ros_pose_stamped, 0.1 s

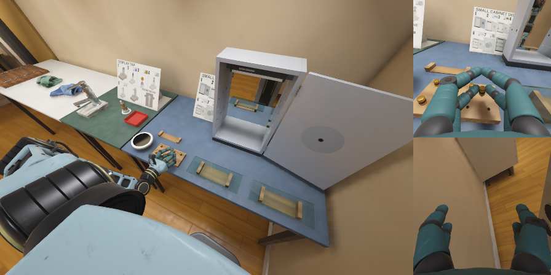R -76 -238 616, -89 -22 -40, -1 89 -46, 112, tips 19 -66 131, 19 66 131, -19 66 131, -19 -66 131. L 381 404 884, 98 9 -16, 11 -99 12, 0, tips 19 5 131, 19 -8 131, -19 -11 132, -19 13 131. Base. Camera 118 40 1479, 57 32 -76, 50 -87 0
right_pose: {position: {x: -0.0764, y: -0.2383, z: 0.6162}, orientation: {x: -0.119, y: -0.829, z: 0.206, w: 0.506}}
right_gripper: {position: 0.1117}
right_thumb: {thumb_x: 0.0186, thumb_y: -0.0659, thumb_z: 0.1312}
right_index: {index_x: 0.0186, index_y: 0.0657, index_z: 0.1312}
right_middle: {middle_x: -0.0186, middle_y: 0.0657, middle_z: 0.1312}
right_ring: {ring_x: -0.0186, ring_y: -0.0657, ring_z: 0.1312}
left_pose: {position: {x: 0.3810, y: 0.4037, z: 0.8836}, orientation: {x: 0.757, y: 0.079, z: 0.649, w: 0.010}}
left_gripper: {position: 0.0000}
left_thumb: {thumb_x: 0.0188, thumb_y: 0.0050, thumb_z: 0.1308}
left_index: {index_x: 0.0186, index_y: -0.0079, index_z: 0.1306}
left_middle: {middle_x: -0.0186, middle_y: -0.0114, middle_z: 0.1316}
left_ring: {ring_x: -0.0186, ring_y: 0.0126, ring_z: 0.1312}
base: {forward: 0.0000, left: 0.0000, turn_left: 0.000}

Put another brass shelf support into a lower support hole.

right_pose: {position: {x: -0.0764, y: -0.2384, z: 0.6162}, orientation: {x: -0.119, y: -0.829, z: 0.205, w: 0.506}}
left_pose: {position: {x: 0.4075, y: 0.3653, z: 0.8902}, orientation: {x: 0.737, y: 0.149, z: 0.654, w: 0.080}}
left_thumb: {thumb_x: 0.0188, thumb_y: 0.0026, thumb_z: 0.1297}
left_index: {index_x: 0.0186, index_y: -0.0039, index_z: 0.1288}
left_middle: {middle_x: -0.0186, middle_y: -0.0045, middle_z: 0.1288}
left_ring: {ring_x: -0.0186, ring_y: 0.0066, ring_z: 0.1288}
